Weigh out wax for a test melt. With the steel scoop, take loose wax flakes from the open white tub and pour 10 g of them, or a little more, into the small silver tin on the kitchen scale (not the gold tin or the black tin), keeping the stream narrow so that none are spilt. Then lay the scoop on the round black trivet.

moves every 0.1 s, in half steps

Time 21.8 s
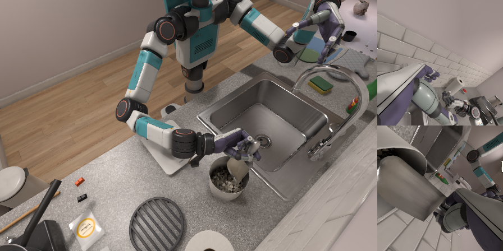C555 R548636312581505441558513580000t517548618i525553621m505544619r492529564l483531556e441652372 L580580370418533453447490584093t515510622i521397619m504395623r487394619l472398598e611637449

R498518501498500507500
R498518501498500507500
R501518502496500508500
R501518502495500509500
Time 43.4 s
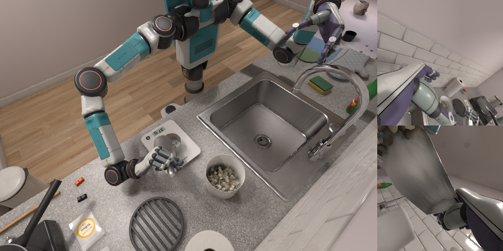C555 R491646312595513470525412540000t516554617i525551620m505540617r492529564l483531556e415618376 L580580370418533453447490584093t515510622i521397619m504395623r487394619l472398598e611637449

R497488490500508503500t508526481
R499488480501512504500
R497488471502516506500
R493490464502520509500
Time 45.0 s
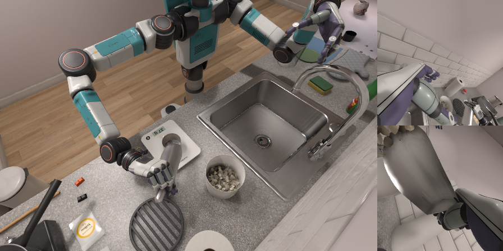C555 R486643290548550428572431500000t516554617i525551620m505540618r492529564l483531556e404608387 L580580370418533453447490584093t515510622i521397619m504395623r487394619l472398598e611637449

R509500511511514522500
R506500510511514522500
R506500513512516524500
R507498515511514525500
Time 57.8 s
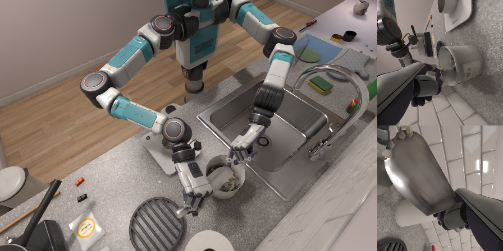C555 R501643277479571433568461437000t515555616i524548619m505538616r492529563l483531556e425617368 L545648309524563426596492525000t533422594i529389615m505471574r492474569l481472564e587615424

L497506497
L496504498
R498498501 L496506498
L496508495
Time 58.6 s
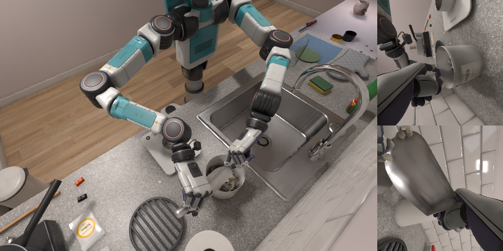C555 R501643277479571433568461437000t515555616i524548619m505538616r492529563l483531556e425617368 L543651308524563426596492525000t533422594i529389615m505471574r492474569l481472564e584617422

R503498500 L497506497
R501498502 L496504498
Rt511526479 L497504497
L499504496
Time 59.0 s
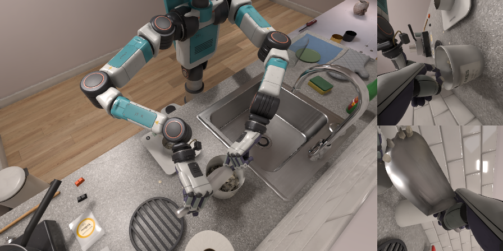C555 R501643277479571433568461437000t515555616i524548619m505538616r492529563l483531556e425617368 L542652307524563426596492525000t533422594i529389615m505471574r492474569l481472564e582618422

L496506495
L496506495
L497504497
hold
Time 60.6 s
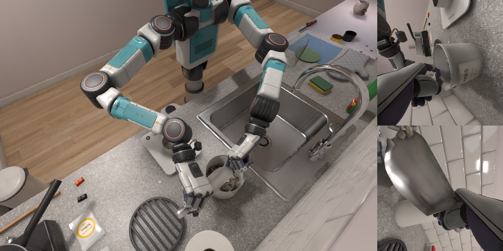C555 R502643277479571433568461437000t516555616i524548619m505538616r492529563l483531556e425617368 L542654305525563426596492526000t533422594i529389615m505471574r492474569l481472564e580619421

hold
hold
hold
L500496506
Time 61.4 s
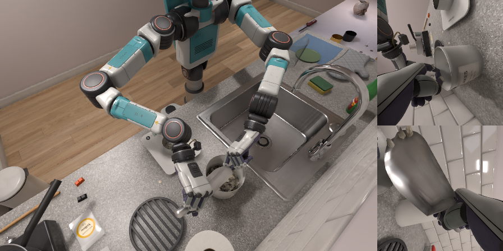C555 R501643277479571433568461437000t516555616i524548619m505538616r492529563l483531556e425617368 L543653308525561425596493527000t533422594i529389615m505471574r492474569l481472564e585617423

L498482528492494494500e533478514
Rt512527478 L493476526489490491500
Ri493481489 L491470523488488489500
L486464524487486487500
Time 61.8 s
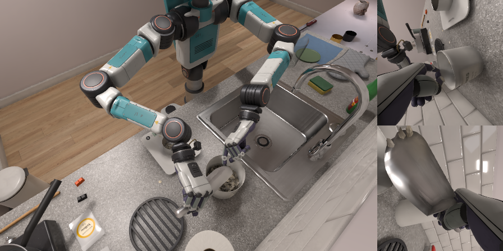C555 R501643277479571433568461437000t516555616i524548619m505538616r492529563l483531556e425617368 L542647314535553423593488534000t533422594i529389615m505471574r492474569l481472564e591613426

L486460524484484484500
Ri493482490 L485462523484484484500
Rt512527477 L485464520486484486500
L487466519487486487500
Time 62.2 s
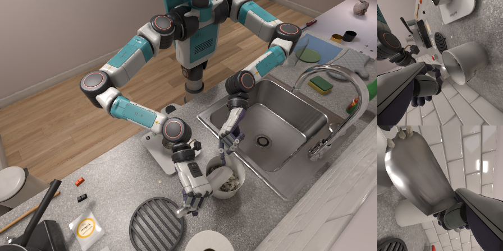C555 R501643277479571433568461437000t516555616i524548619m505538616r492529563l483531556e425617368 L539639319549540423587483546000t533422594i529389615m505471574r492474569l481472564e591612426

Ri493481489 L489470517487488487500
L492478512489490491500
L495486509493494495500
hold
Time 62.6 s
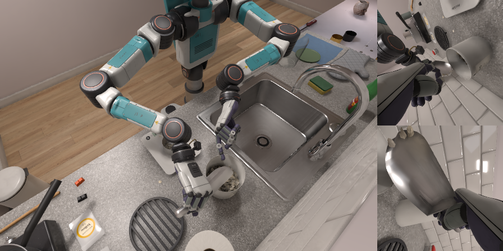C555 R501643277479571433568461437000t516555616i524548619m505538616r492529563l483531556e425617368 L538634321557531424582481554000t533422594i529389615m505471574r492474569l481472564e590612425

Ri493482490
hold
hold
Ri493481489
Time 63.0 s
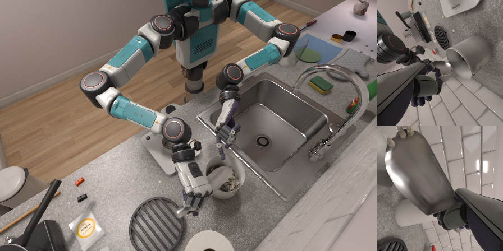C555 R501643277479571433568461437000t516555616i524548619m505538616r492529563l483531556e425617368 L538633322557530424582481554000t533422594i529389615m505471574r492474569l481472564e590612425

hold
L497500500
Ri493482490 L496500501
hold
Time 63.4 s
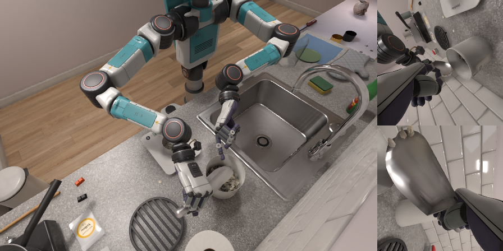C555 R501643277479571433568461437000t516555616i524548619m505538616r492529563l483531556e425617368 L537634321557530424582481554000t533422594i529389615m505471574r492474569l481472564e590612425

hold
Ri493481489
L500498500
L500498497
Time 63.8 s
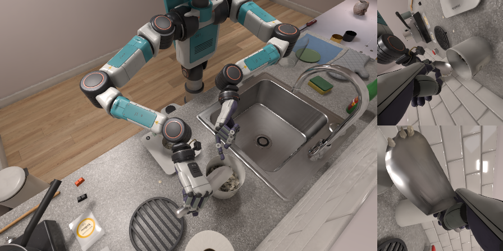C555 R501643277479571433568461437000t516555616i524548619m505538616r492529563l483531556e425617368 L537634321557530424582481554000t533422594i529389615m505471574r492474569l481472564e590612425

Ri493482490 L502498493
L505496488
L504496483
Ri493481489 L503498485
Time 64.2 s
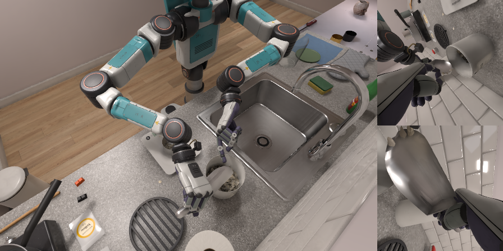C555 R502643277479571433568461438000t516556616i524548619m505538616r492529563l483531556e425617368 L538633319557530424582481554000t533422594i529389615m505471574r492474569l481472564e589612424

L504500489
L505504491
R500498500i493482490 L505508493
L502508496
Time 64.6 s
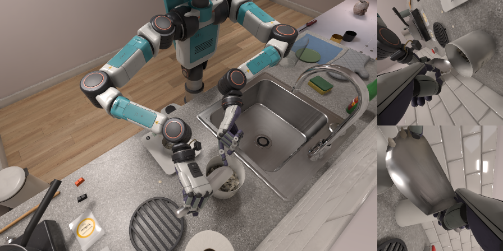C555 R501643277479571433568461437000t516556616i524548619m505538616r492529563l483531556e425617368 L539634316557530424582481554000t533422594i529389615m505471574r492474569l481472564e588612424

L503508497
Ri493481489 L506506498
L507506499
R501498502 L507506499
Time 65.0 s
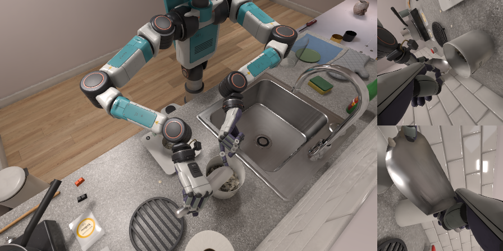C555 R501643277479571433567461437000t516556616i524548619m505538616r492529563l483531556e425617368 L540636315557530424582481554000t533422594i529389615m505471574r492474569l481472564e588613424

L507508499
L506508498e499498498
L503508497
L503506497
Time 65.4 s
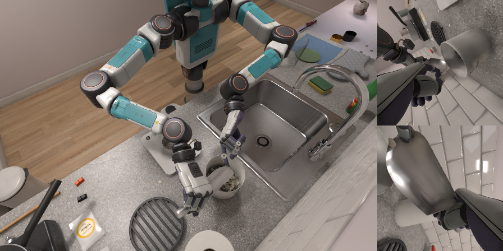C555 R501643277479571433568461437000t516556616i523548619m505538616r492529563l483531556e425617368 L541638315557530424582481554000t533422594i529389615m505471574r492474569l481472564e588614424

L504508499
L504508499
L503508497
L502508499
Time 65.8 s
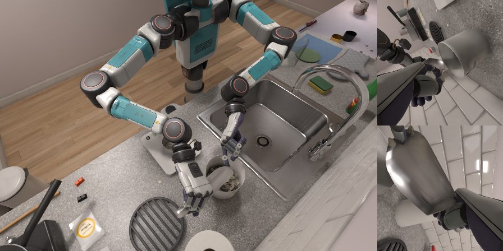C555 R501643277479571433568461437000t516556616i523548619m505538616r492529563l483531556e425617368 L542640314557530424582481554000t533422594i529389615m505471574r492474569l481472564e588615424

L502508499
L502508499
L499508498
L497508500
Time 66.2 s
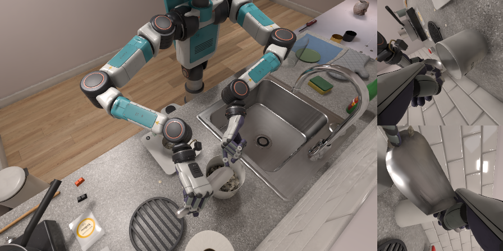C555 R502643277479571433568461437000t516556616i523548619m505538616r492529563l483531556e425617368 L543642313557530424582481554000t533422594i529389615m505471574r492474569l481472564e587616424

L496508501
L496508501
R503500500 L497510500
R503498500 L500510500
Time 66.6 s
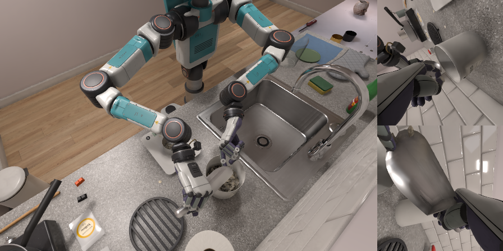C555 R501643277479571433568461437000t516556616i523548619m505538616r492529563l483531556e425617368 L541645313557530424582481554000t533422594i529389615m505471574r492474569l481472564e586618424

L500508500
L501508502
L500510503i499501501
R497498503 L497510503
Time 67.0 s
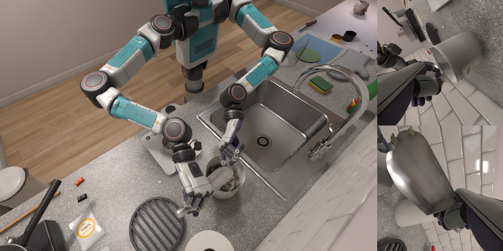C555 R501643277479571433568461437000t516556616i523548619m505538616r492529563l483531556e425617368 L542647313557530424582481554000t533422594i529389615m505471574r492474569l481472564e587620424

L498508501
L500508500
L500510500
L498510501
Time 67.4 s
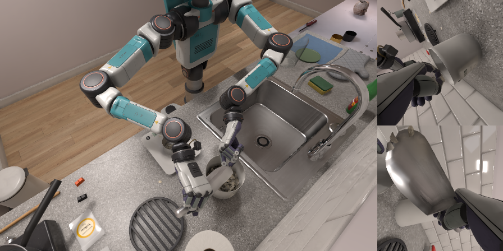C555 R501643277479571433568461437000t516556616i523548619m505538616r492529563l483531556e425617368 L542649313557530424582481554000t533422594i528390616m505471574r492474569l481472564e586621424

R500498500 L498508501
L498506507
R501498502 L495506512
L493504519
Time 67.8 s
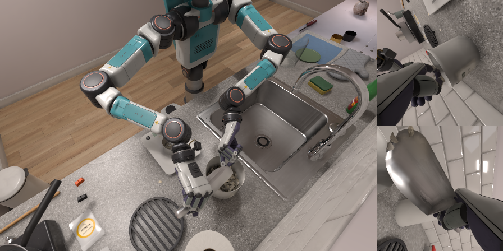C555 R501643277479571433568461437000t516556616i523548619m505538616r492529563l483531556e425617368 L541651314557530424582481554000t533422594i528390616m505471574r492474569l481472564e586623425

L492504522
L494502518
L495500512
hold
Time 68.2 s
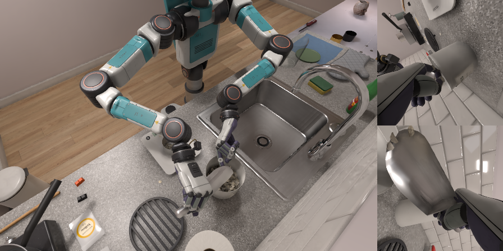C555 R501643277479571433568461437000t516556616i523548619m505538616r492529563l483531556e425617368 L539652318557530424582481554000t533422594i528390616m505471574r492474569l481472564e588624426

hold
hold
L499492498
L496484498
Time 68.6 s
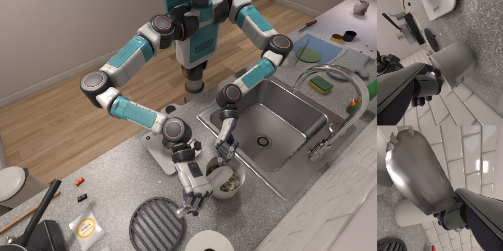C555 R501643277479571433568461437000t516556616i523548619m505538616r492529563l483531556e425617368 L539651318557530424582481554000t533422594i528390616m505471574r492474569l481472564e588624425

L493474495
L492468491e491472489
L494466490
L495468491
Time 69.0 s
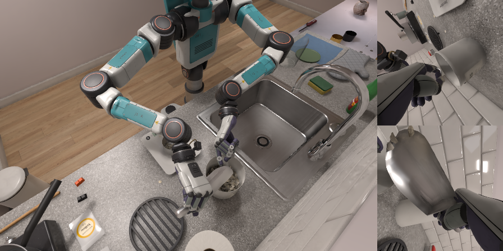C555 R501643277479571433568461437000t516556616i523548619m505538616r492529563l483531556e425617368 L538645316557530424582481554000t533422594i528390616m505471574r492474569l481472564e586619424

L499470493
L504474492
L506476492
L506480492
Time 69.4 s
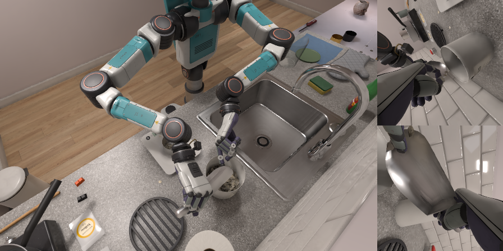C555 R501643277479571433568461437000t516556616i523548619m505538616r492529563l483531556e425617368 L538639314557530424582481554000t533422594i528390616m505471574r492474569l481472564e585615423

L509488492
L509494492
L509496498
L504494505i501500499
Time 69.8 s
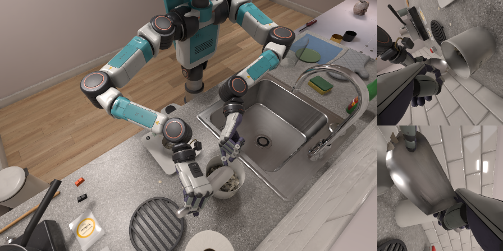C555 R502643277479571433568461438000t516556616i523548619m505538616r492529563l483531556e425617368 L540638313557530424582481554000t533422594i528390616m505471574r492474569l481472564e586614423

R498498501 L504494507
L504494507
L502494509
R498498501 L499494511
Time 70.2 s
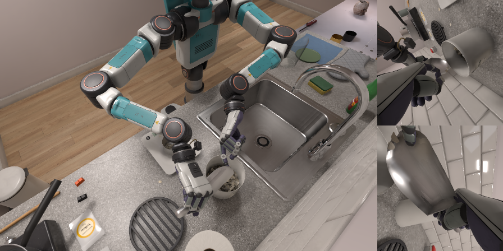C555 R501643277479571433567461437000t516556616i523548619m505538616r492529563l483531556e425617368 L541637314557530424582481554000t533422594i530389615m505471574r492474569l481472564e587613424

L499496511i499501501
L502496509
R501498502 L505494509i499501501
L506494508
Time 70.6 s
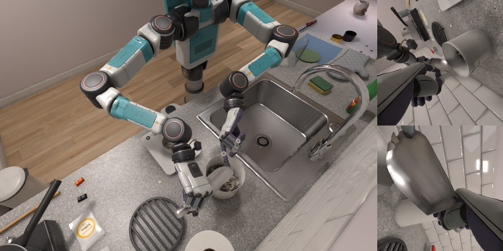C555 R501643277479571433567461437000t516556616i523548619m505538616r492529563l483531556e425617368 L541636316557530424582481554000t533422594i529389615m505471574r492474569l481472564e589613425

L508494504
L508494504
L507494505
L507494505
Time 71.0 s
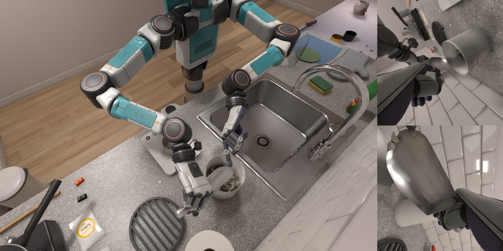C555 R501643277479571433567461437000t516556616i523548619m505538616r492529563l483531556e425617368 L543635317557530424582481554000t533422594i529389616m505471574r492474569l481472564e590612425

L502494509
L497496513i499502501
L491496518
L484498521
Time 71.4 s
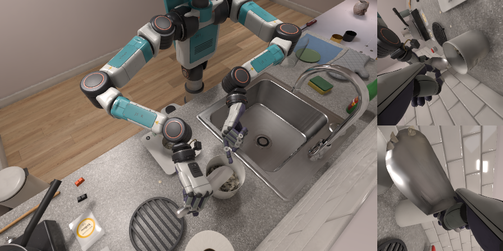C555 R501643277479571433568461437000t516556616i523548619m505538616r492529563l483531556e425617368 L542634319557530424582481554000t533422594i528390616m505471574r492474569l481472564e592612426

L486498517i501500500
L489498512
hold
L498500504
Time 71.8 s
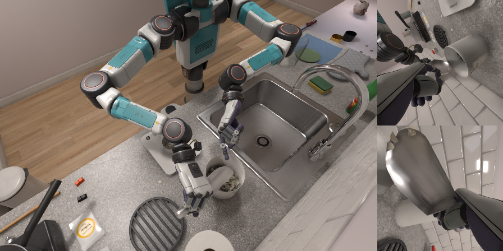C555 R501643277479571433568461437000t516556616i523548619m505538616r492529563l483531556e425617368 L540634322557530424582481554000t533422594i529390616m505471574r492474569l481472564e592613426

hold
R500498500 L501500502
R504500499 L504500499
L505496496
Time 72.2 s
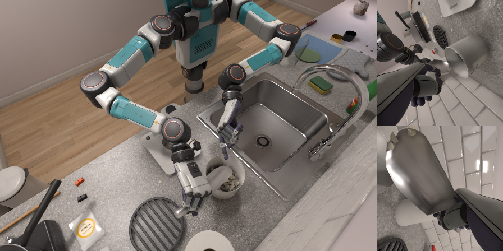C555 R501643277479571433568461437000t516556616i523548619m505538616r492529563l483531556e425617368 L540634322557530424582481554000t533422594i529390616m505471574r492474569l481472564e592613426

R501498502 L506494492
L509494489
L511494485
R497498503 L505496488
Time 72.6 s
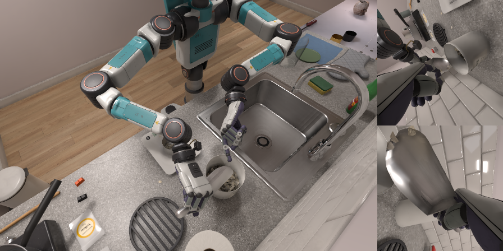C555 R501643277479571433568461437000t516556616i523548619m505538616r492529563l483531556e425617368 L542633319557530424582481554000t533422594i529390616m505471574r492474569l481472564e592612426

L501500492
L500502494
R501498502 L499504496
L497504497
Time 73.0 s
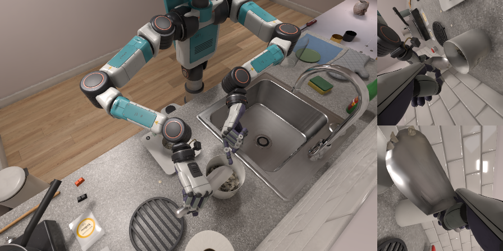C555 R501643277479571433568461437000t516556616i523548619m505538616r492529563l483531556e425617368 L542634317557530424582481554000t533422594i529390616m505471574r492474569l481472564e591612425

L497504497
L496504498
L494502500
L494502500i500499499
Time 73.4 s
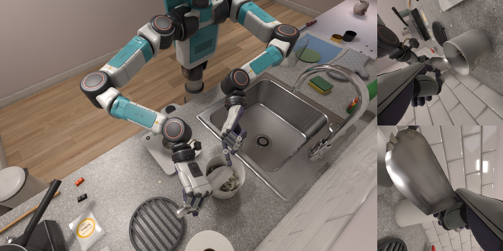C555 R501643277479571433568461437000t516556616i523548619m505538616r492529563l483531556e425617368 L542635317557530424582481554000t533422594i529391617m505471574r492474569l481472564e590613425

L494502500
Li500497499
hold
Li500496498
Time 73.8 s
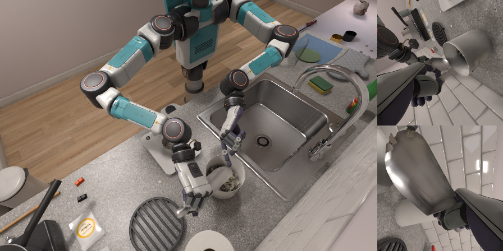C555 R501643277479571433568461438000t516556616i523548619m505538616r492529563l483531556e425617368 L541635317557530424582481554000t533422594i529393617m505471574r492474569l481472564e589613425

hold
Li499496498
Li499495498
Li500496498
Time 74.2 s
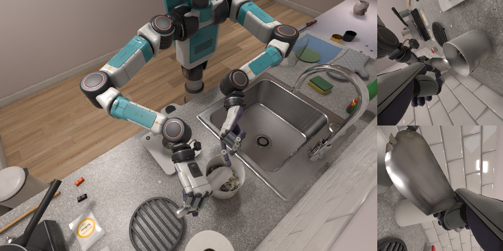C555 R501643277479571433568461438000t516556616i523548619m505538616r492529563l483531556e425617368 L541635317557530424582481554000t533422594i528392616m505471574r492474569l481472564e589613425

Li500495498
hold
Li501494498
Li501495498
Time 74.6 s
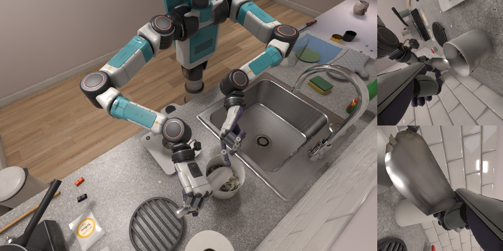C555 R501643277479571433568461438000t516556616i523548619m505538616r492529563l483531556e425617368 L541635317557530424582481554000t533422594i528391616m505471574r492474569l481472564e589613425

Li501495498
hold
hold
L501500502
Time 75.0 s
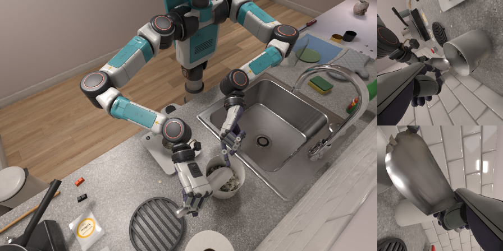C555 R501643277479571433568461438000t516556616i523548619m505538616r492529563l483531556e425617368 L541635317557530424582481554000t533422594i529389616m505471574r492474569l481472564e589613425

L501502502i501496498
L504506502i501496498
L504506502
L504506502i500501500
